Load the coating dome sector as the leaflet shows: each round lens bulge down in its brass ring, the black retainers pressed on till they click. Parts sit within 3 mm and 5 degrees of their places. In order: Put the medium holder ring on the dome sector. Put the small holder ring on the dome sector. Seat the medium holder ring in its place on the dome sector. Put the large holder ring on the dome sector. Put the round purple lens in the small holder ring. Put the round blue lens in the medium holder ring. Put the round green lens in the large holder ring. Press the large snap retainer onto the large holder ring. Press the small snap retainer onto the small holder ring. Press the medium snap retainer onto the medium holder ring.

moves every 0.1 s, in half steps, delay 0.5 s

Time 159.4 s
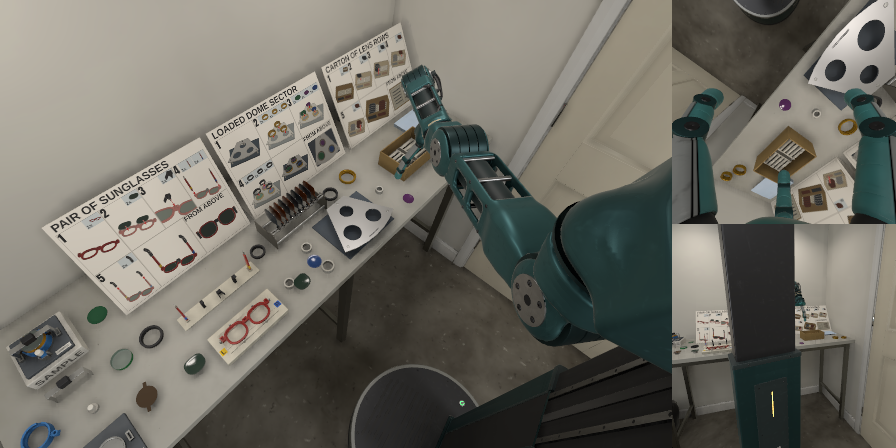C555 R564688432500600500416500555148t500416653i573542653m427542653e559622377

hold
R494502499498492500500
R483508496496480498500
R473512493496472498500
R469514491496470498500
R464516488496468500500
R460516484496468500500
R455520479496468500500
R451522475498468500500
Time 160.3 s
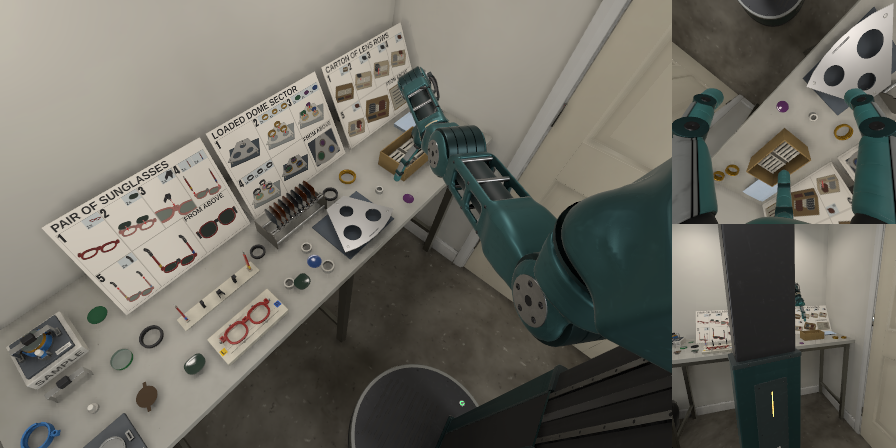C555 R562689432501600498412501547148t500416653i573542653m427542653e557622377

R447524472498468500500
R442524468498468500500
R438524465500466500500
R435524459500466500500
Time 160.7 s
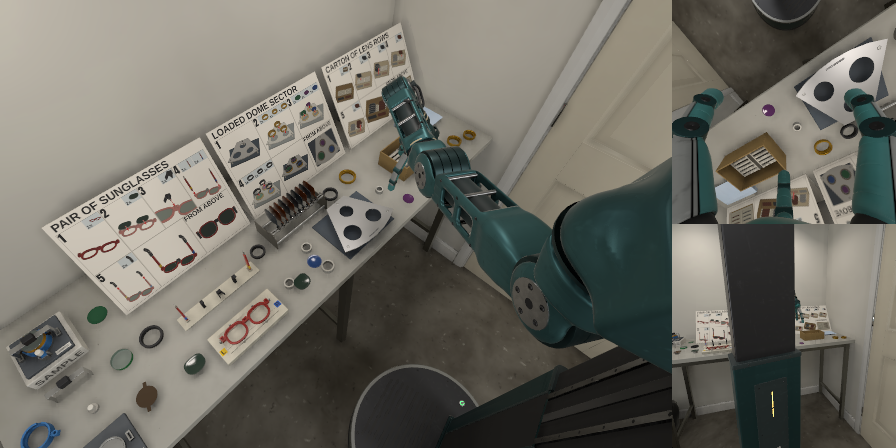C555 R555693429501600495404502526148t500416653i573542653m427542653e553632373

R437524457500466500500
R437522455500466502500
R438522453498466502500
R438520451498466502500
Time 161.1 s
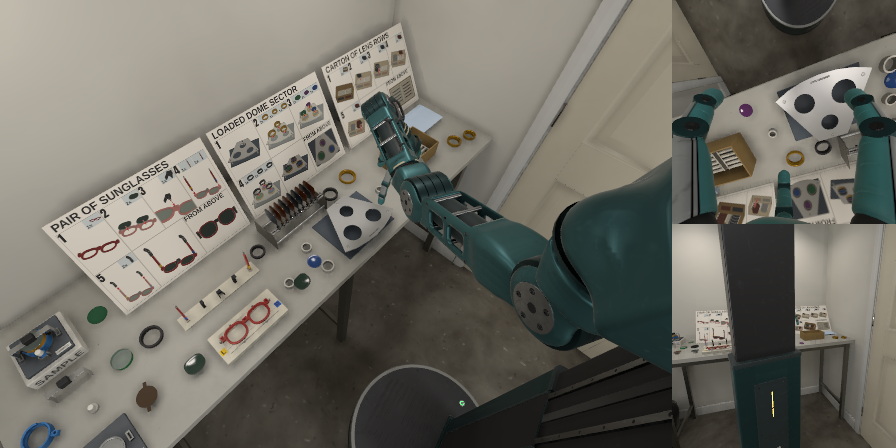C555 R544697423502600494400503503148t500416653i573542653m427542653e547643366

R440518450500466502500
R440518448500466502500
R442518446500466502500
R441518444500464502500
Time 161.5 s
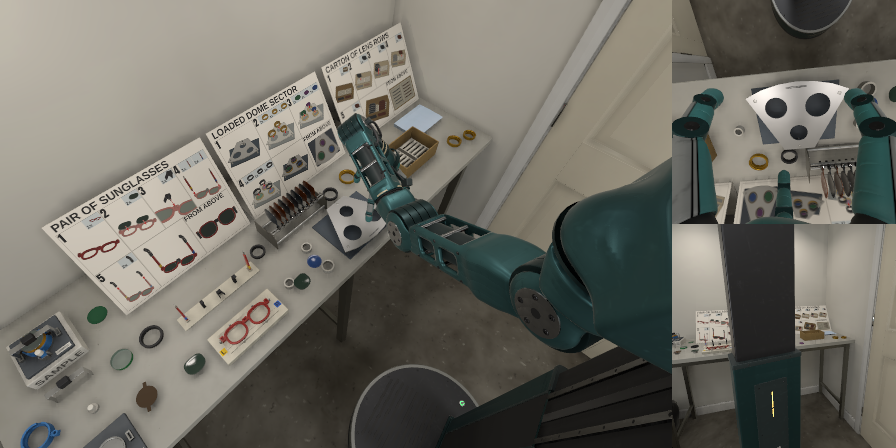C555 R530702414503600495402502479148t500416653i573542653m427542653e541653356

R443518444500464502500
R443518442500464502500
R445516440500464504500
R445516438500462504500
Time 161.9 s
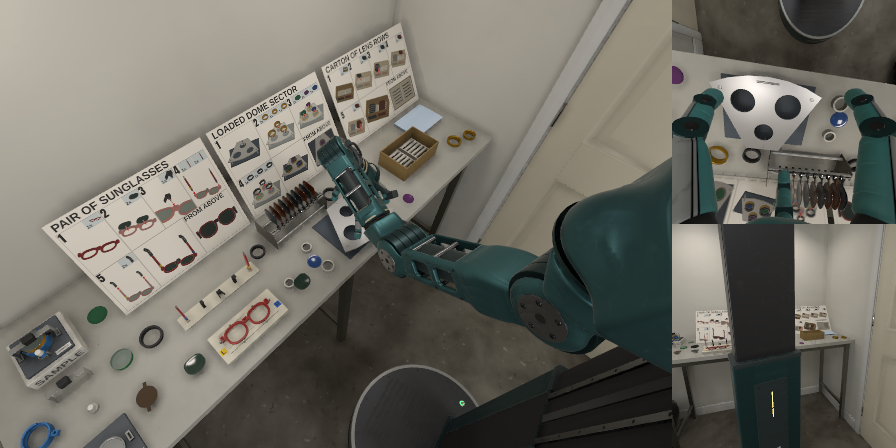C555 R518706404503600496410501455148t500416653i573542653m427542653e537661346

R445516438500462502500
R445514440500462502500
R447512441500462502500
R449514443500462502500
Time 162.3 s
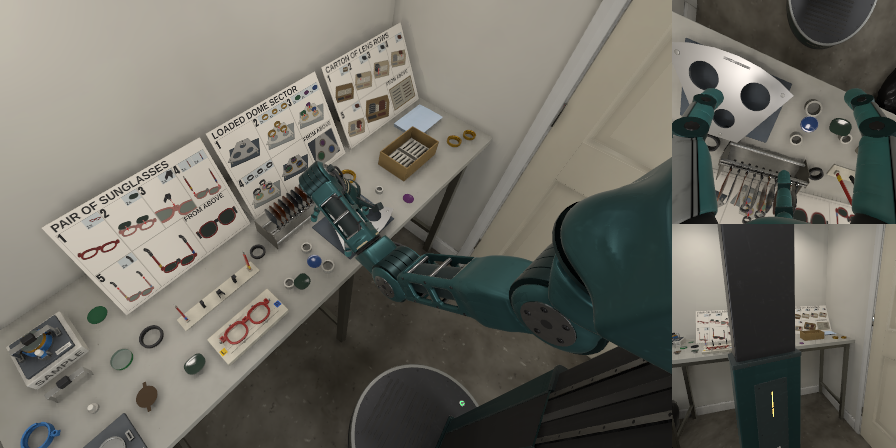C555 R506710392503600497425501434148t500416653i573542653m427542653e535667336

R452512445500462502500
R454512447500462502500
R458510452500462504500
R465510456498462502500
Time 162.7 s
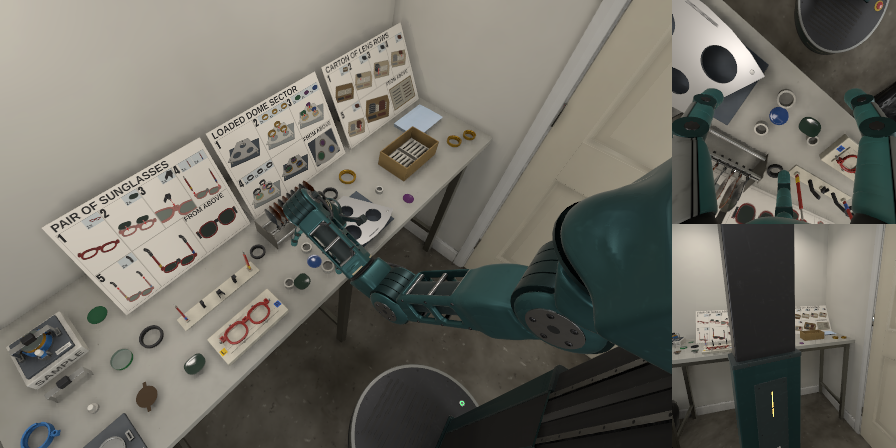C555 R495713379502600498446500416148t500416653i573542653m427542653e533671326

R470508461498462502500
R472508467500462502500
R479508470500462502500
R481504474500460502500
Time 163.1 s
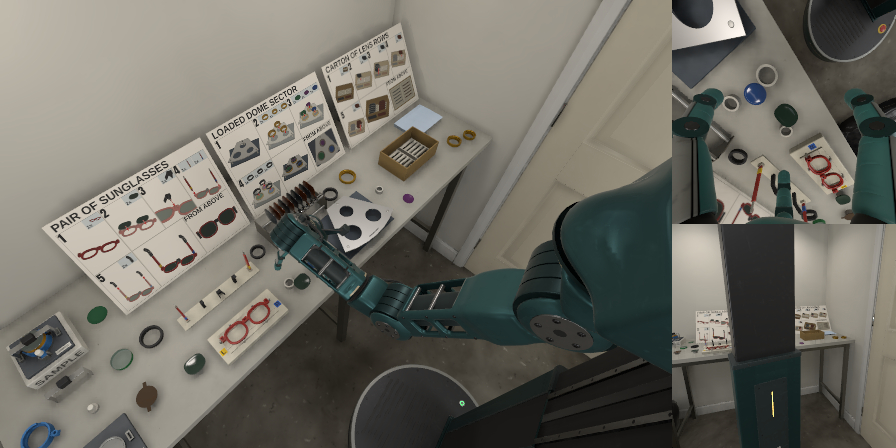C555 R485715368502600500471500404148t500416653i573542653m427542653e533674319

R486502481500470502500
hold
hold
hold
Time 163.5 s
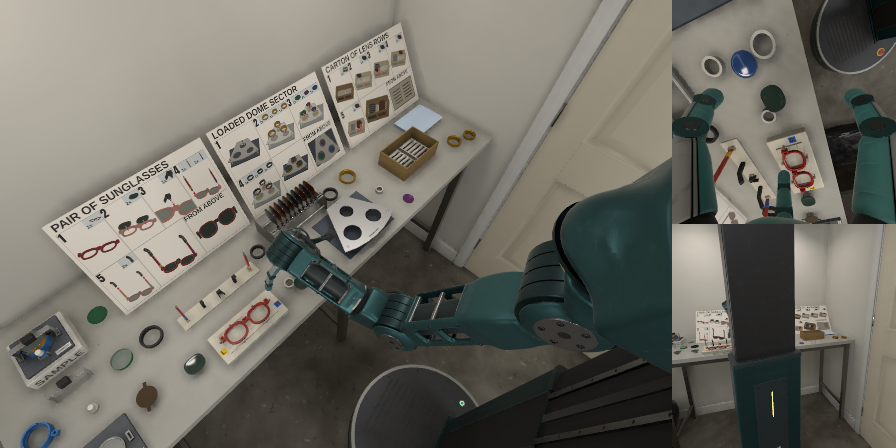C555 R479717360501600500497500400148t500416653i573542653m427542653e534676314

R500500500500500500500
B500500495
B500500487
B500500477
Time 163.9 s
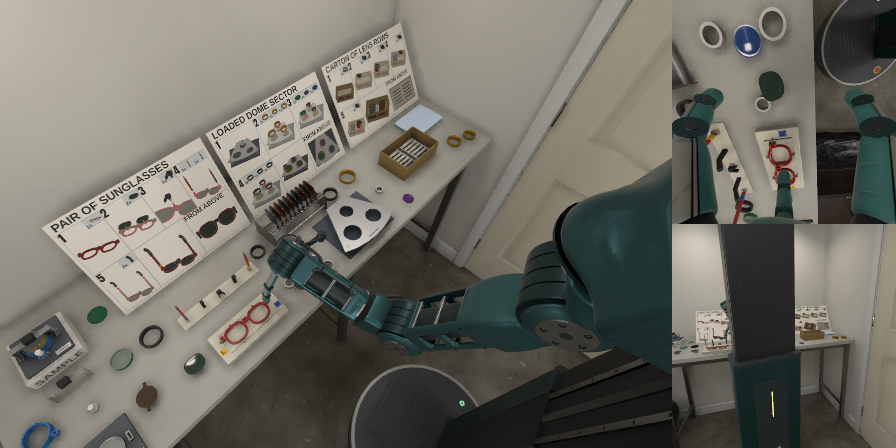C555 R476717357500600500514500401148t500416653i573542653m427542653e536677312

R502500502 B500500469
B500500460
R502500502 B500500452
R502500502 B500500445
B500500438
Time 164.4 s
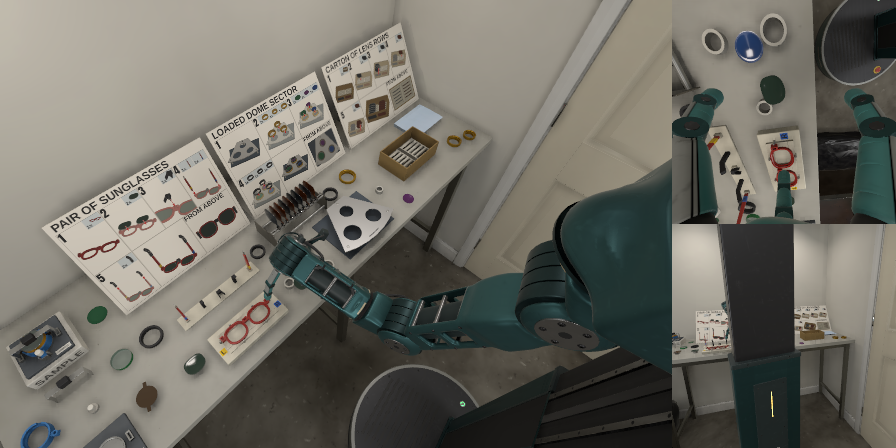C555 R478717359500600500512500401148t500416653i573542653m427542653e536677312

B500500432
B500500426
R500500502 B500500422
B500500418
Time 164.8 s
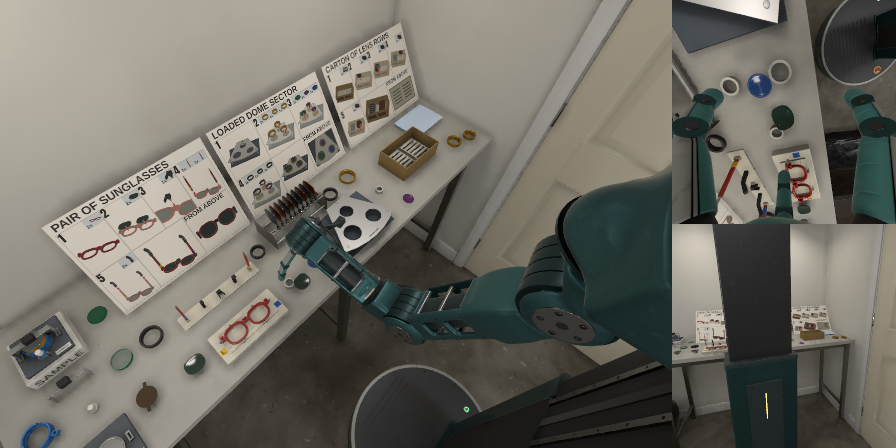C555 R488717372500600500500500400148t500416653i573542653m427542653e540677318

B500500415
B500500413
B500500413
B500500413
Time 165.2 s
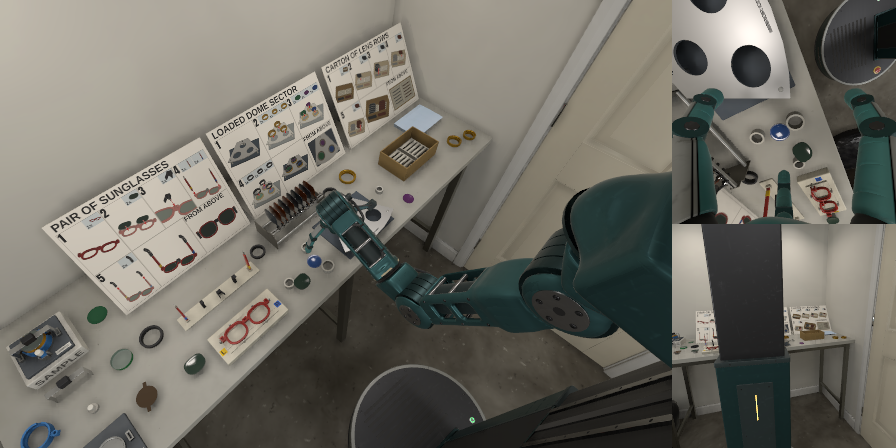C555 R507717390500600500481500402148t500416653i573542653m427542653e547677326

B500500413
B500500415
B500500418
B500500422
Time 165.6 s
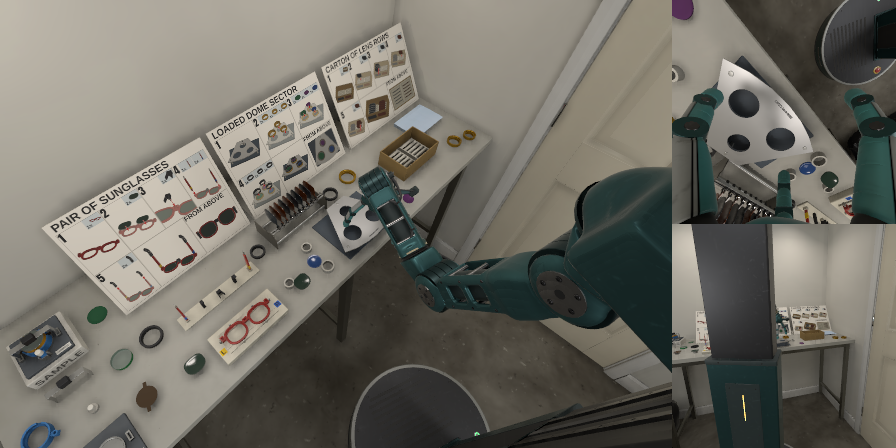C555 R535718406500600500457500410148t500416653i573542653m427542653e558677334

B500500426
B500500432
B500500439
B500500446
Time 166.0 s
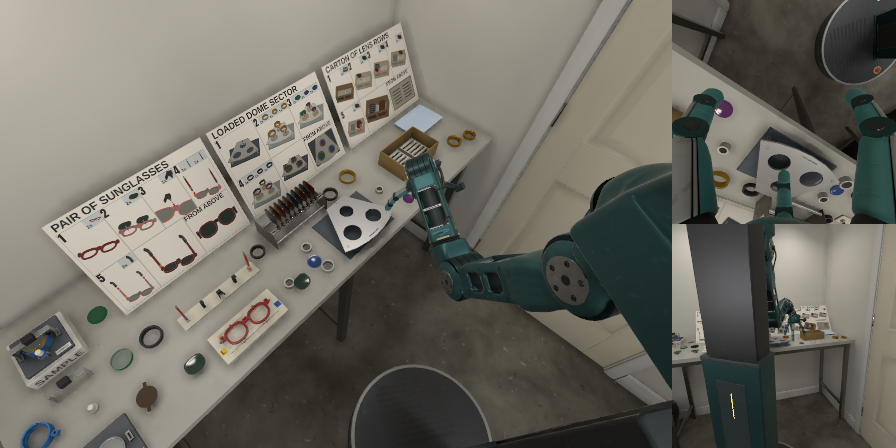C555 R567717415500600500437500423148t500416653i573542653m427542653e572677340

B500500453
R498500498 B500500461
B500500470
R498500500 B500500479
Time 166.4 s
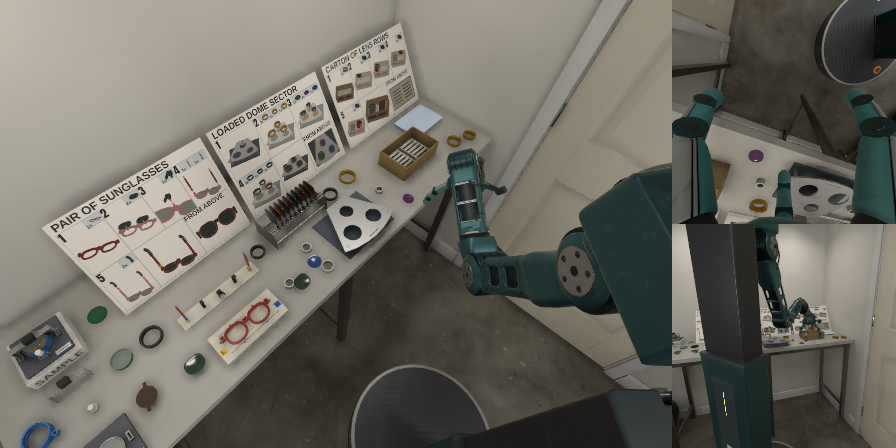C555 R594717416500600500422500437148t500416653i573542653m427542653e584677342

B500500487
R496500502 B502500495
B509500498
B520500497
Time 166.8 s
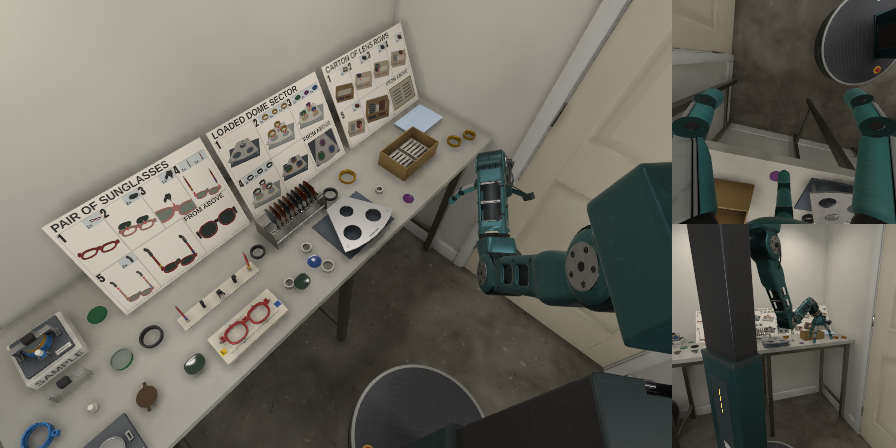C555 R611717414500600500415500448148t500416653i573542653m427542653e592677342

R502502504 B532500495
B543500493
B553500491
B560499489
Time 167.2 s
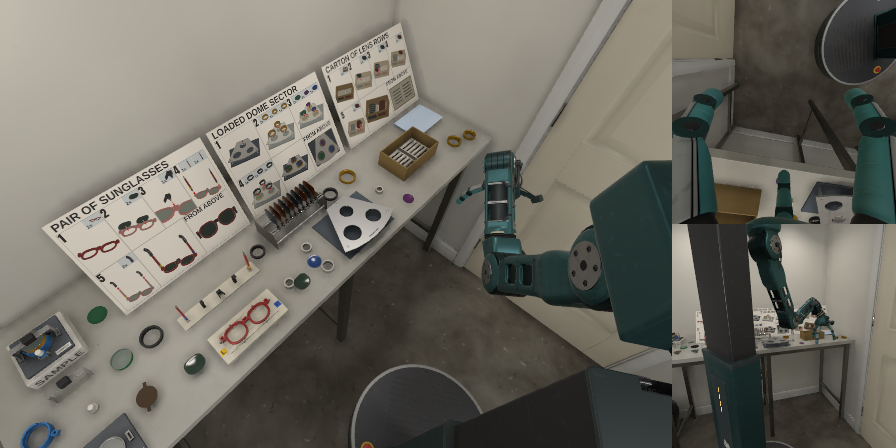C555 R615717414500600500413500451148t500416653i573542653m427542653e594677342

B565499487
R500500500 B569499488
B570499489
B569499488
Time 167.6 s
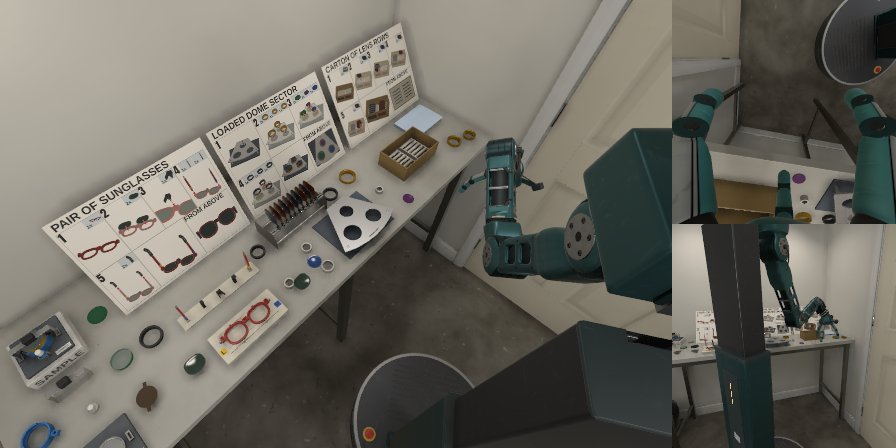C555 R620717427500600500412500452148t500416653i573542653m427542653e597677353

B565499489
B559499490
B551500492
B542500493
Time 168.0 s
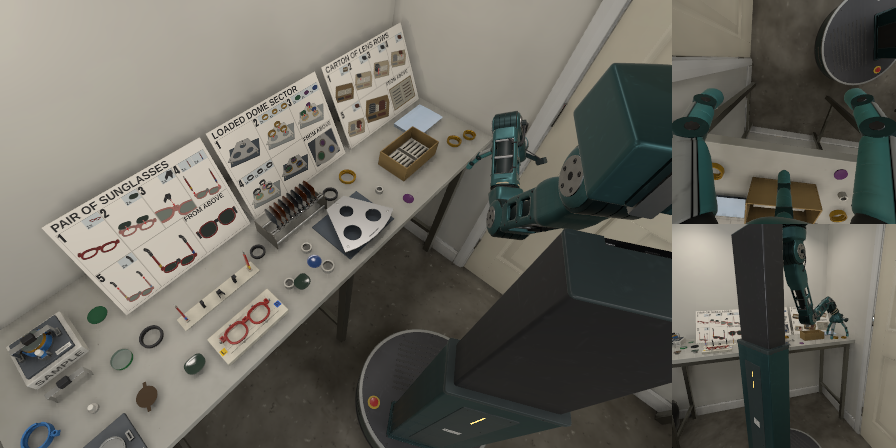C555 R631717452500600500411500455148t500416653i573542653m427542653e606677378

B531500495
B518500496
hold
hold
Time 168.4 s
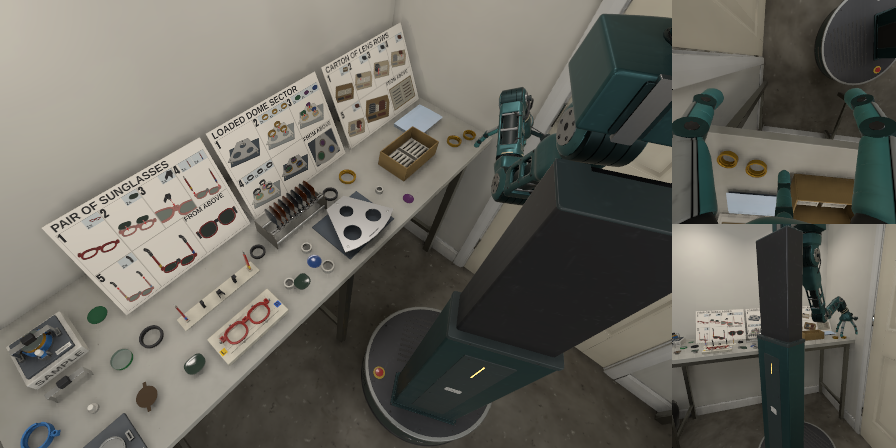C555 R642718477500600499409500458148t500416653i573542653m427542653e615677403

hold
hold
hold
hold
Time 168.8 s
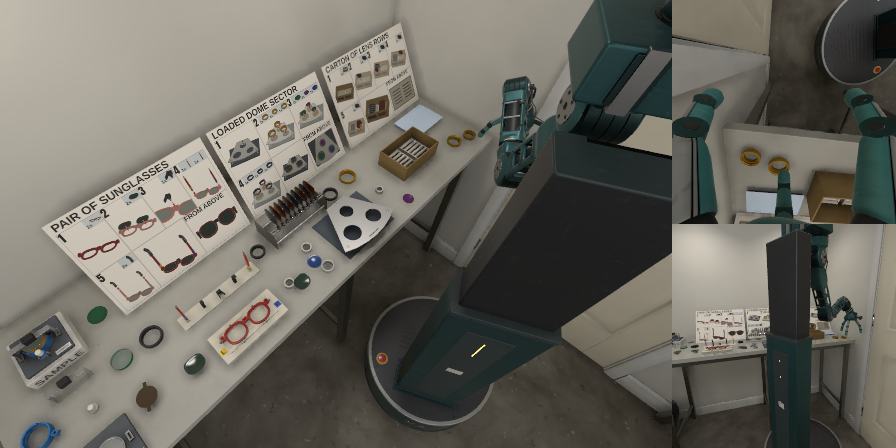C555 R647718487500600499409499459148t500416653i573542653m427542653e619677416

hold
hold
hold
R500492498t500504500i497498500m503498500
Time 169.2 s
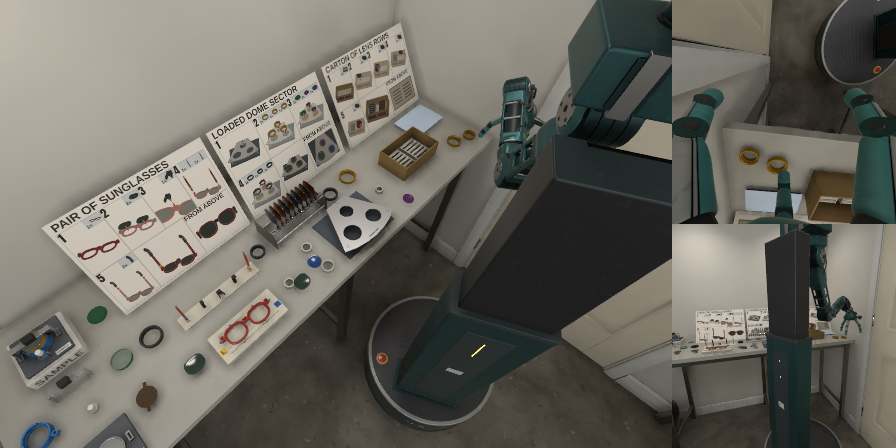C555 R647717486500600500409500459148t500416653i573542653m427542653e619677416

R498484502t500509500i492495500m508495500
R496472504t500512500i490494500m510494500
R493466507500498500500t500510500i491495500m509495500
R487460511500494500500t500507500i491495500m509495500
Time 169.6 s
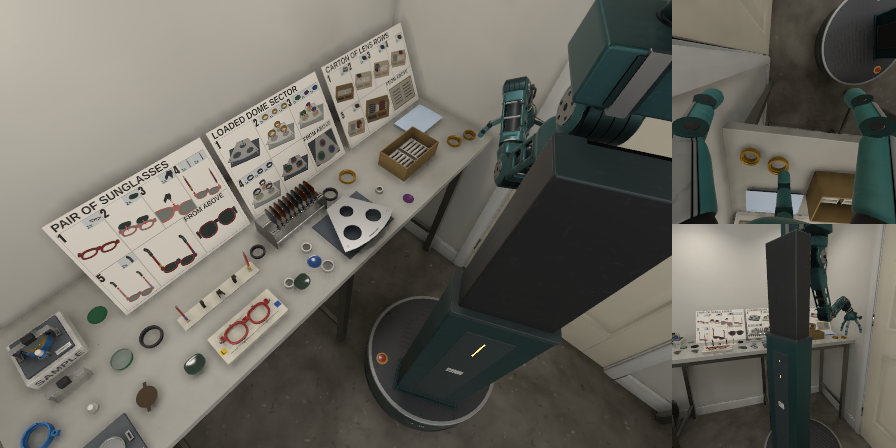C555 R647717486500600500409500459148t500416653i573542653m427542653e620677416

R481458514500490500500t500505500i491495500m509495500
R474460521500484500500t500505500i491495500m509495500
R471468525500480500500t500506500i491495500m509495500
R469476528500478500500t500507500i490495500m510495500
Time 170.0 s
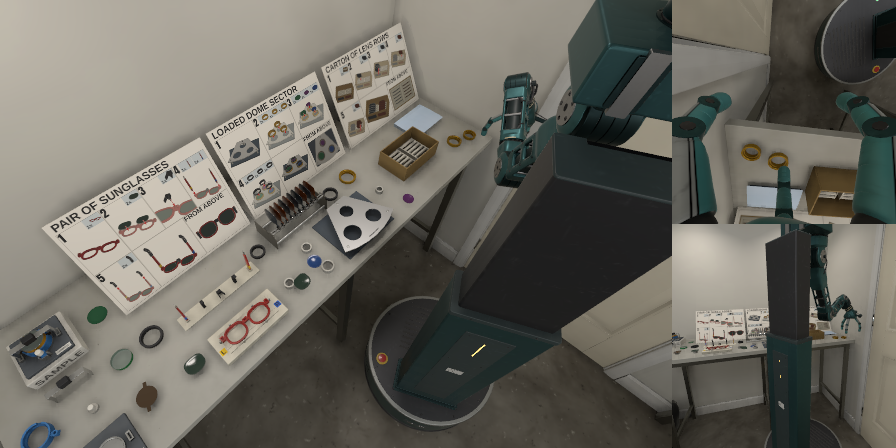C555 R646713487500600500409500459130t500427653i563537653m437537653e619677417

R469480528500480500500t500508500i490494500m510494500
R469486526500480500500t500508500i490494500m510494500
R469488526500478500500t500508500i490494500m510494500
R469492526500478502500t500508500i496497500m504497500
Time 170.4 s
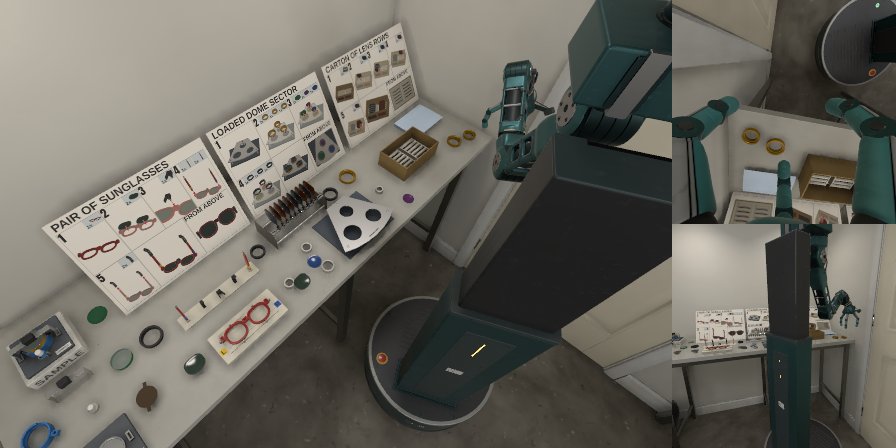C555 R642705490500600500413500451109t500434653i553531653m447531653e619675421

R469492526500480500500t500508500i496497500m504497500
R469494526500480500500t500511500
R469496526500478500500t500504499i493496498m507496498
R469498526500478502500t500515496i479488493m521488493
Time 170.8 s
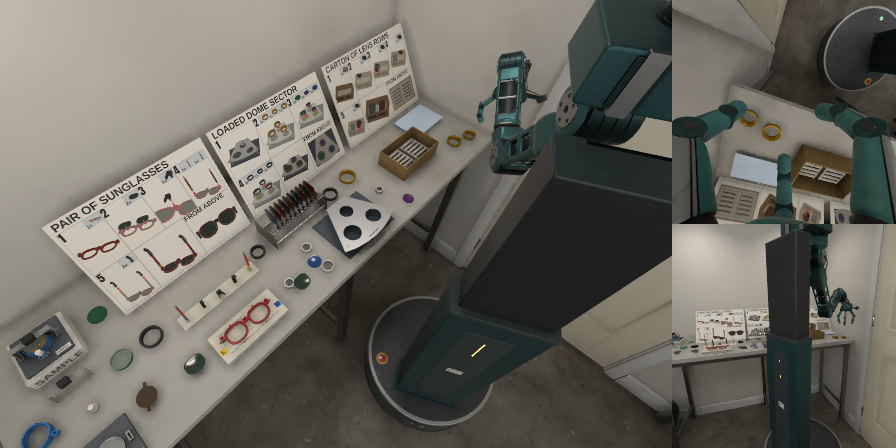C555 R636702496500600500421500439084t500444653i541524653m459524653e617672425

R467498528502478502500t500503500i501500500m499500500
R467498528502480500500
R467500528500480500500i511506503m489506503
R465500528500480500500
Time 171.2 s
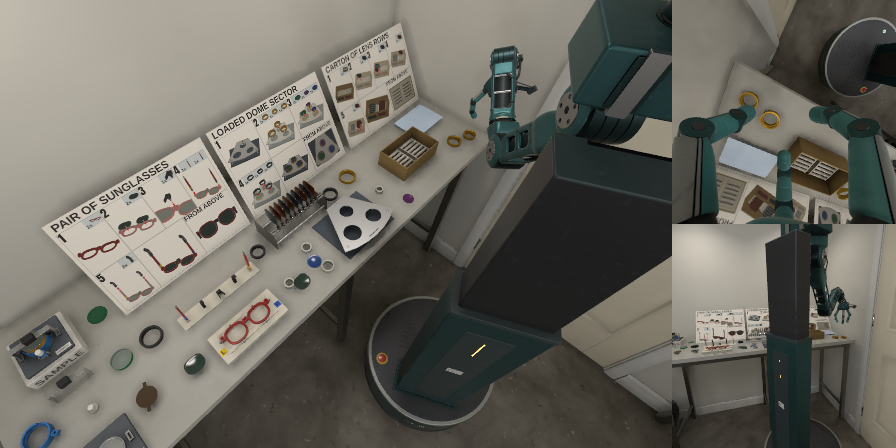C555 R629700501500600500431500427069t500455653i536521653m464521653e615670428

R465500528500482500500
R472500523502486500500
R480498518502490500500
R489500509
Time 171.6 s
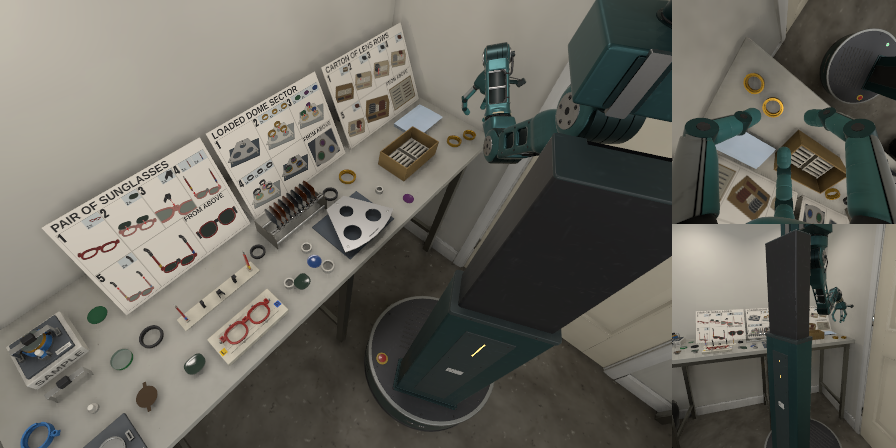C555 R622700507500600500443500418061t500460652i533519652m467519652e613668431

hold
R500500500500500502500
hold
hold
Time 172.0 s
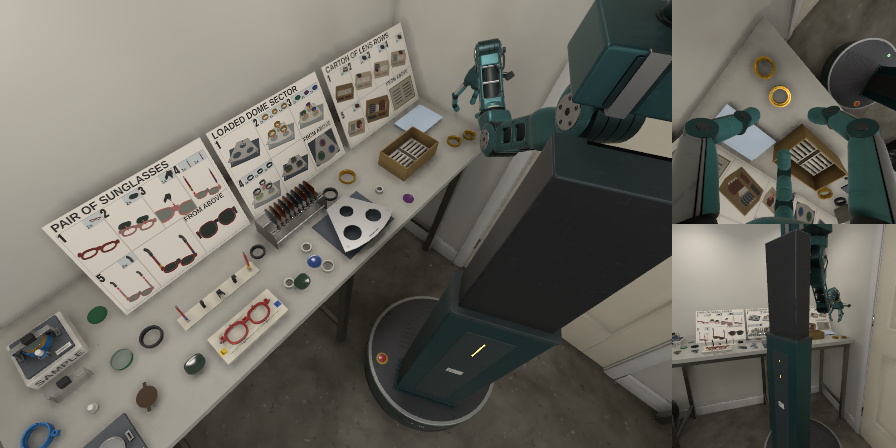C555 R616700512500600500453500412065t500459653i535520652m465520652e610666434

hold
R500508498e500508500
R500520498e500522500
R500536500e500536500
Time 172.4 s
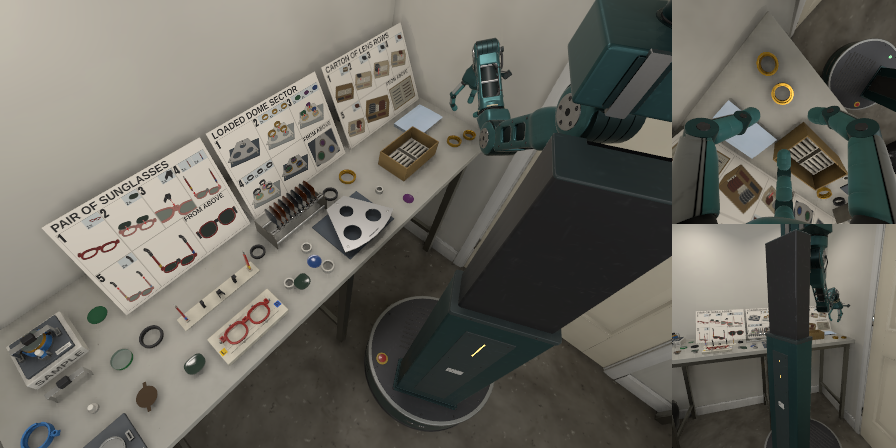C555 R615700513500600500455500411065t500459653i535520652m465520652e610665435

R500550500e500544500
R500554500e500546498
R500552500e500546498
R500544500e500544500
R500542500e500542500
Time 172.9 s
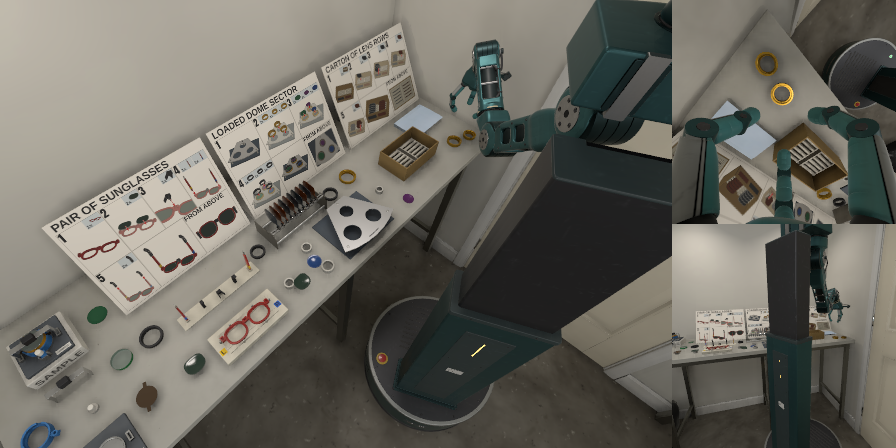C555 R615702512500600500454500411065t500459653i535520652m465520652e610667435

R500540500e500542500
R500542500e500542500
R500542500e500542500
R500540500e500542500
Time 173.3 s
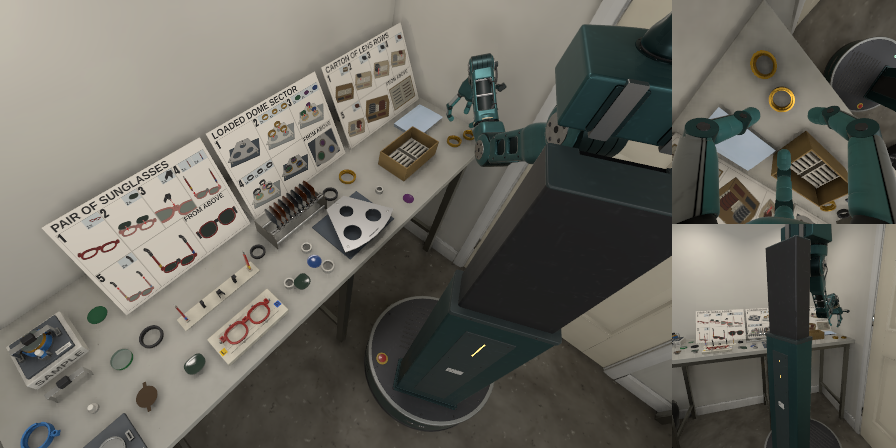C555 R615712513500600500454500411065t500459653i535520652m465520652e610676434

R502538500e500542502
R502528500e500540504
R500514500
hold
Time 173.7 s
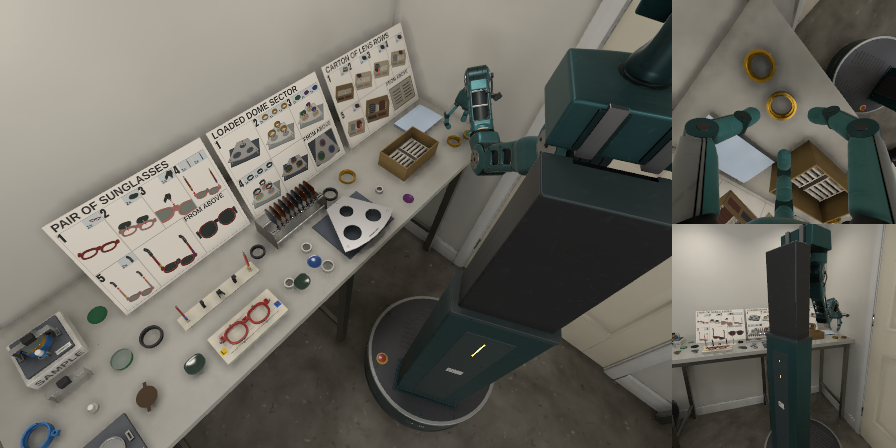C555 R615721513500600500454500411065t500459653i535520652m465520652e610685434

hold
hold
hold
R500518502
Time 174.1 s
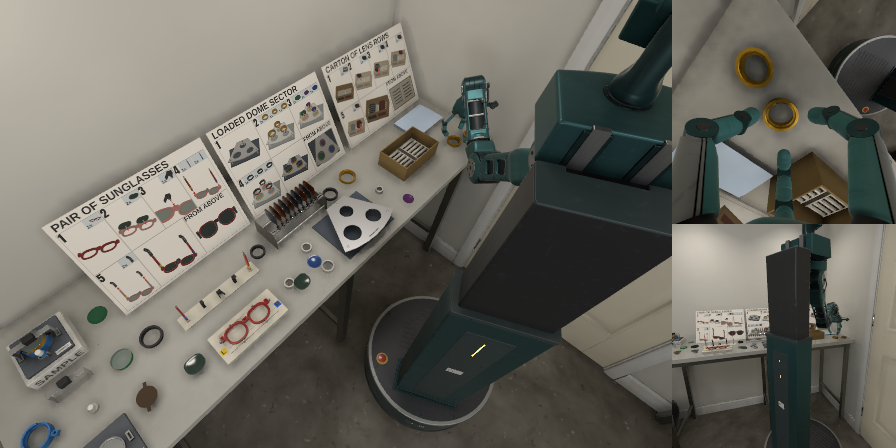C555 R615729513500600500455500411065t500459653i535520652m465520652e610694435

R500534504t500502500i498499500m502499500
R500542504t500504499i495497499m505497499
R502538502t500502500i499499500m501499500
R502526498
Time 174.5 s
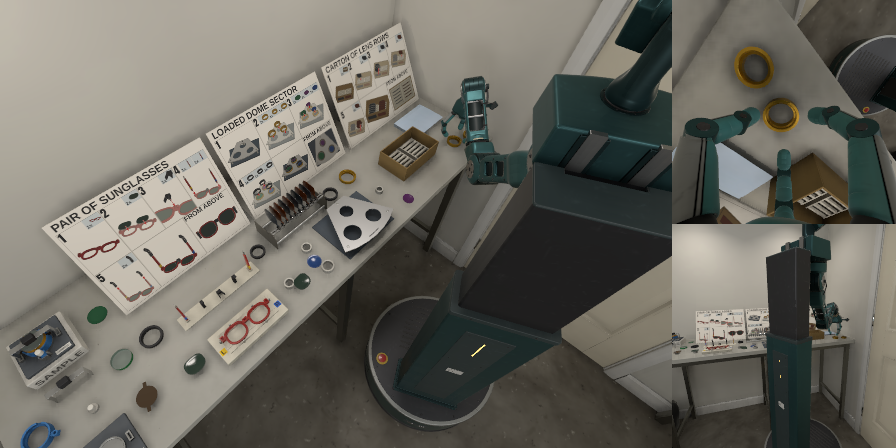C555 R615729513500600500455500411065t500459653i535520652m465520652e610694435

hold
hold
Rt500503500i498499500m502499500
Rt500505500i496498500m504498500
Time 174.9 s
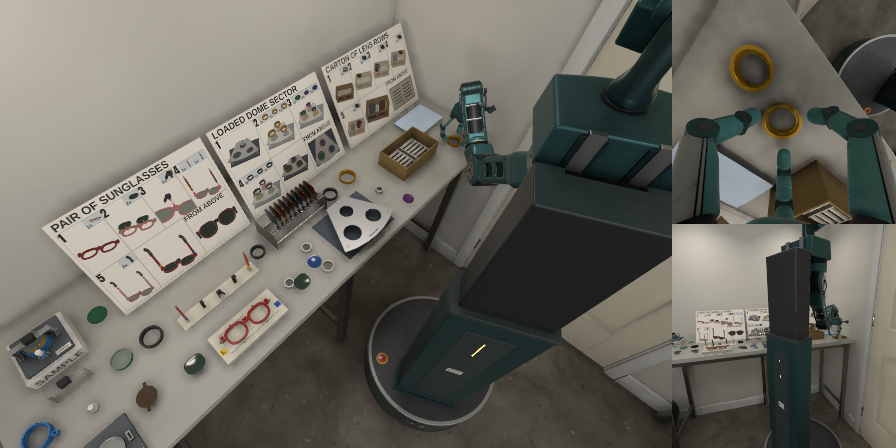C555 R615734513500600500455500411061t500461652i534519652m466519652e610695434

Rt500505500
Rt500505500i496498500m504498500
Rt500501500i499500500m501500500
Rt500507498i493496498m509495498
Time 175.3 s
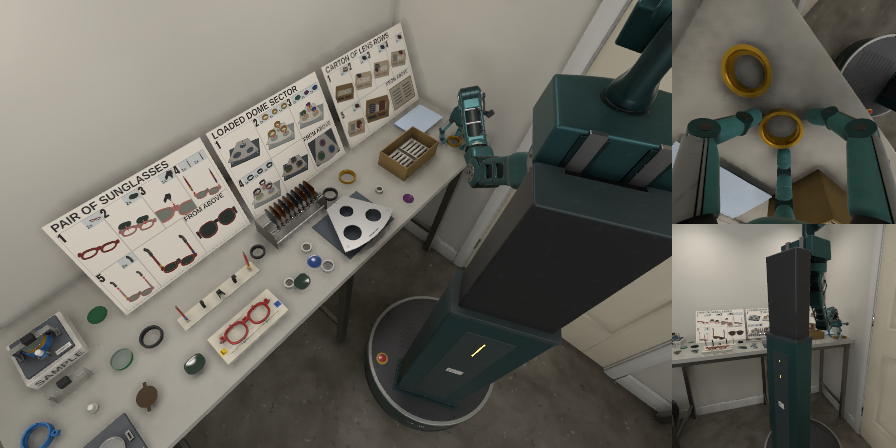C555 R615738513500600500454500411060t500462653i533519652m467519652e610696433

Rt500513496i485492495m516491494
Rt500517494i481489492m521488491
Rt500516494m521488491
hold
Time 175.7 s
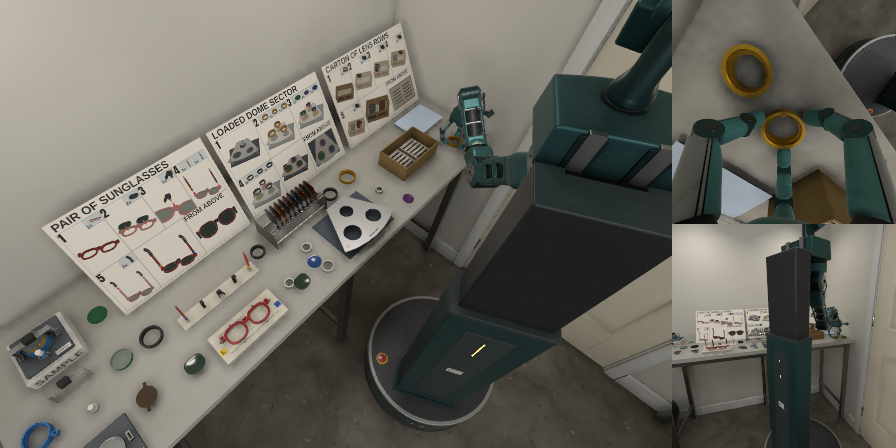C555 R615738513500600500454500411052t500466653i530517652m469518653e610696433

hold
R498480500
R495456494
R488434481500498500500
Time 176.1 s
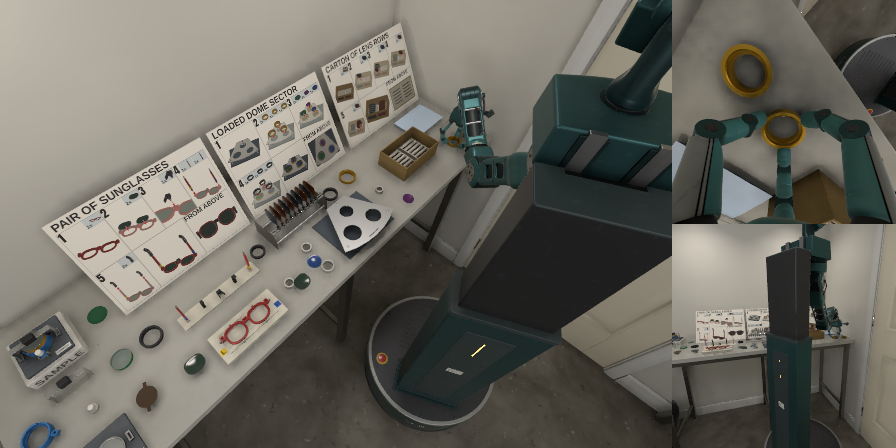C555 R615738513500600500454500411047t500468652i527515652m471517652e610696433

R480424464500496500500
R468430445500494500500
R458444428498492498500
R450464413498490498500
R445476405498488500500
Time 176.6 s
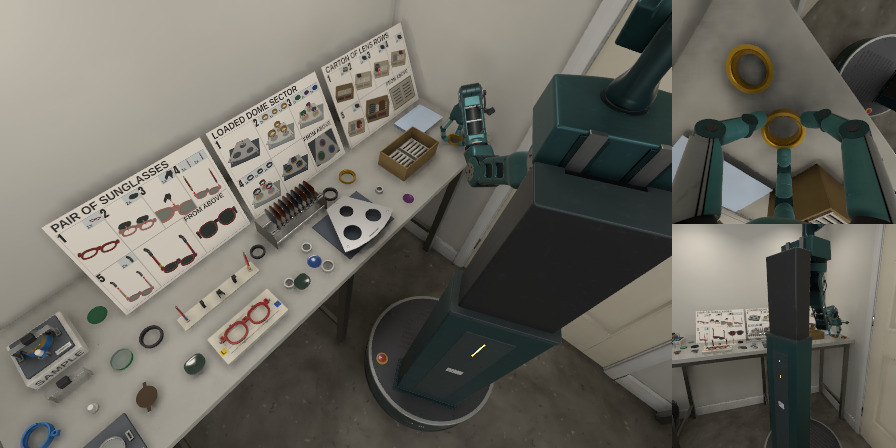C555 R615734513500600500454500411047t500468652i527515651m471517652e610695434

R443490402496486500500
R441496402496484500500
R439500402498482500500
R435502403498480500500
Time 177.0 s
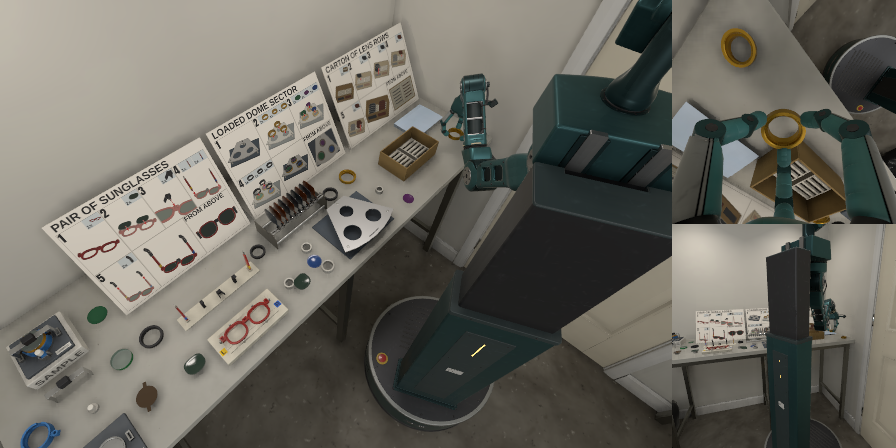C555 R609720503500600501458501409047t500468652i527515651m471517652e607698430

R431502405498478500500
R427502407500474500500
R424502412502470502500
R420502414504466502500
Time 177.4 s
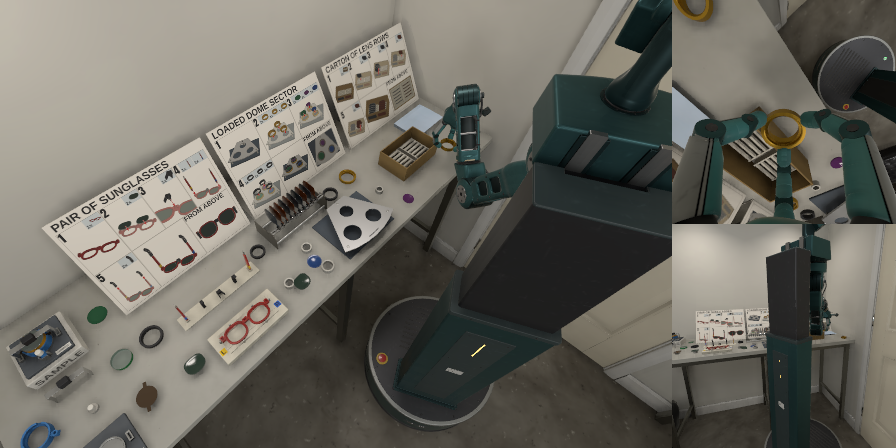C555 R597716483500600501467501406047t500468652i527515651m471517652e603704419

R416500417504464502500
R415500419502464502500
R411500425500464502500
R409502428498464502500
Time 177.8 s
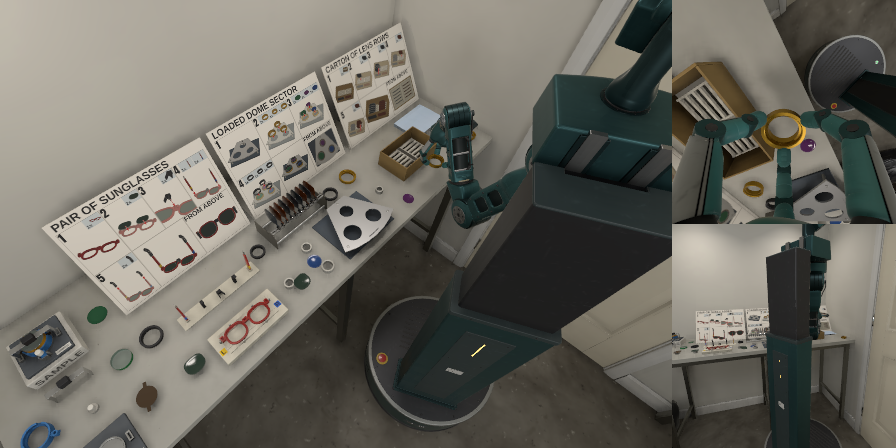C555 R584716464500600502482502402047t500468652i527515651m471517652e599709407

R408504430496464500500
R406506432494464499500
R408514434494466497500
R413522437494470497500
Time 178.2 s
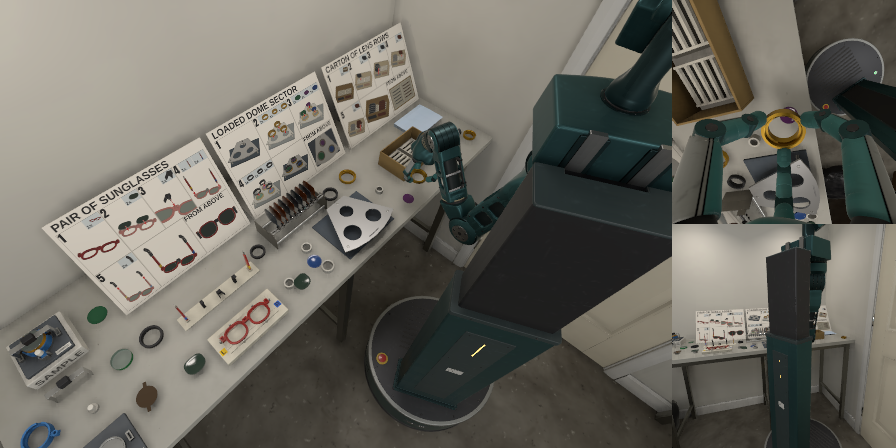C555 R567716447499600505506505400047t500468652i527515651m471517652e596712397

R434532451494478499500
R458534468496486500500
R482524484
R495510494
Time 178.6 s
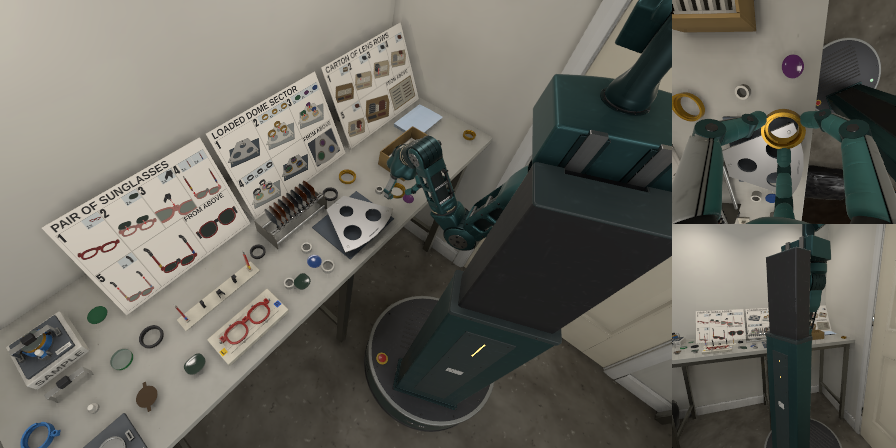C555 R548717433498600503531504405047t500468652i527515651m471517652e591711392

R500502500
hold
R500502500
R498508500i483491493m520487491
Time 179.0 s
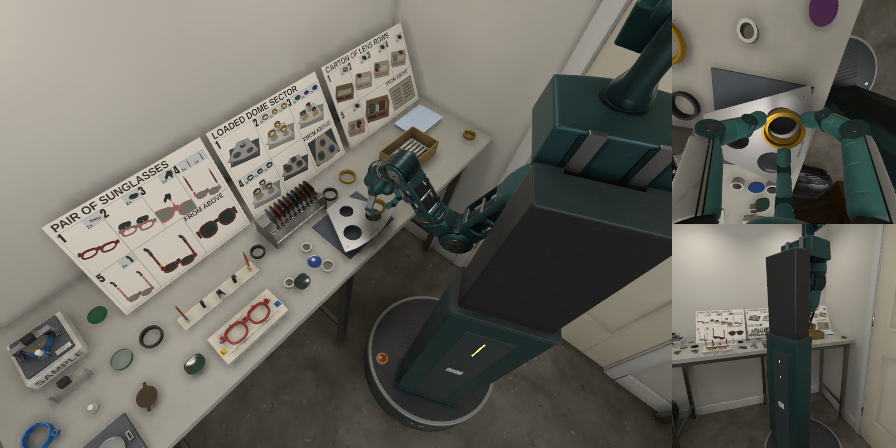C555 R534723422500600500546500411047t500468652i527515651m471517652e587710389

R498514500
R498518498
R498518498
R498518500
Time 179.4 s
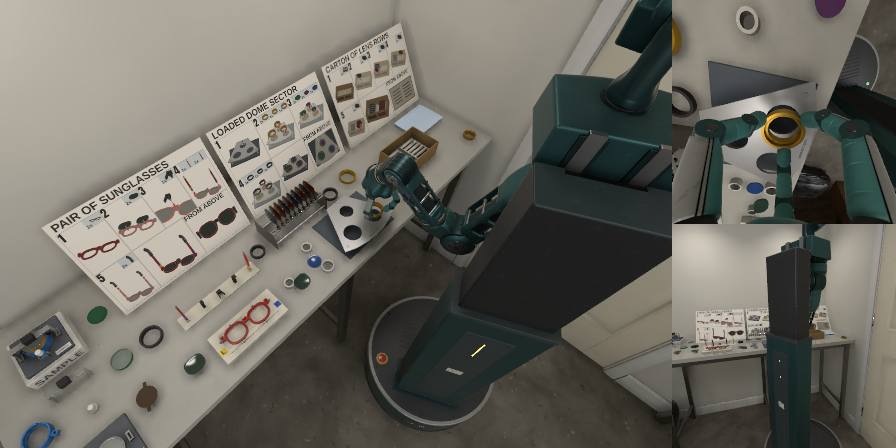C555 R534724422500600500547500412047t500468652i527515651m471517652e588711389

R500518500t500512496i487493495m515490494
R500512500t500504499i495498499m505497499
Rt500499500i501500500m499500500
Rt500499500
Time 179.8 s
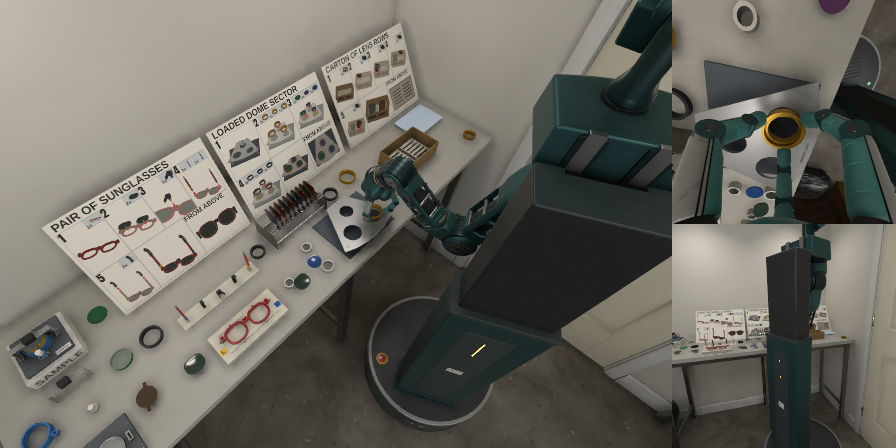C555 R533727421500600500547500412047t500468652i527515652m471517652e589711388

Rt500498500i502501500m499501500
Rt500497500i502501500m498501500
Rt500494500i505503500m496503500
Rt500493501i506504501m495503501
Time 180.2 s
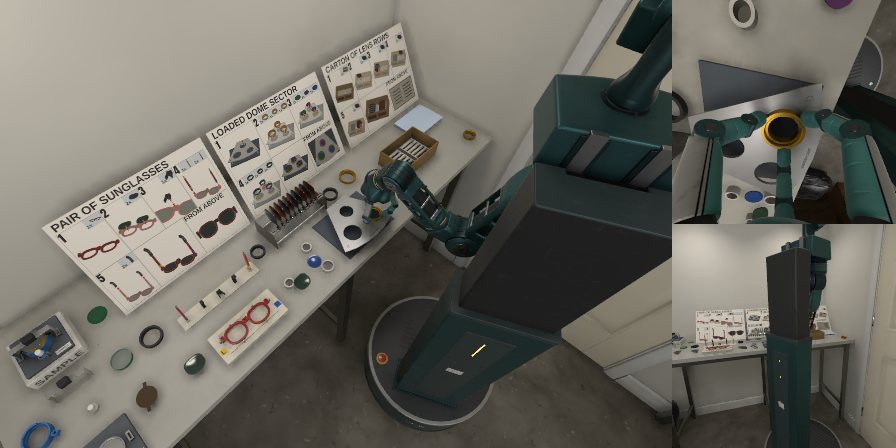C555 R533730421499600500547500412048t500468652i527516652m471517652e591712387

Rt500493501i507504501m494503501
Ri506504502m494503501
Ri506503501
Rt500497500
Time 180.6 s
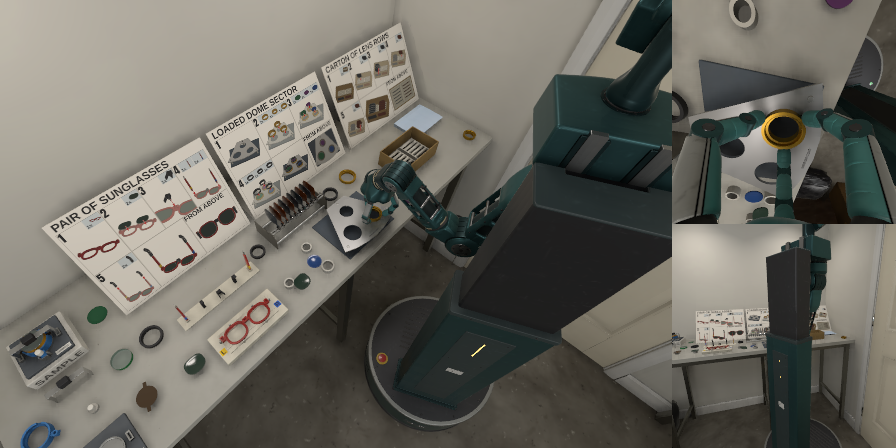C555 R533730421500600500547500412052t500466652i529517651m469518652e591712387

R502506500t500499500i504502501m499500501
Rt500504500i496498500m504498500
Rt500511498i488493498m512493498
R502502500t500516496i481489494m519489494
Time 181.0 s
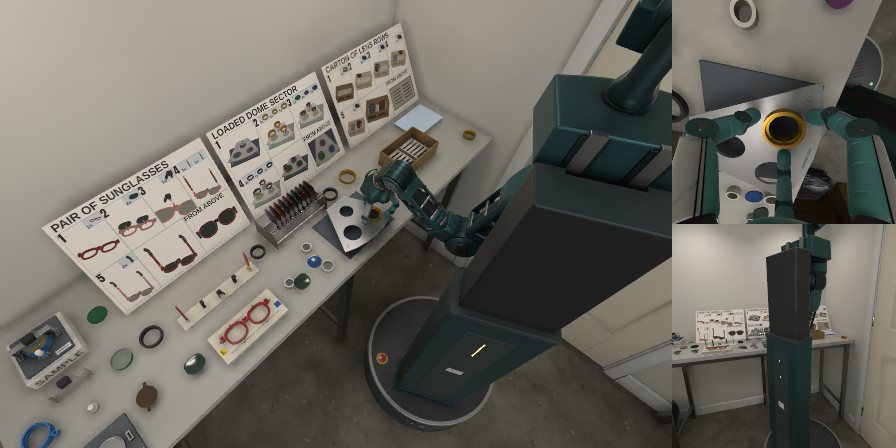C555 R533730421499600500547500412063t500460652i533519652m465520652e591712387

R504486504i485491496
R511466509502504500500t500505499i493496498m508496498
R535458526502516500500t500497501i502501501m499501501
R559464542500528500500i503502501m498501501
R572478552498536500500t500499500i501500500m500500499
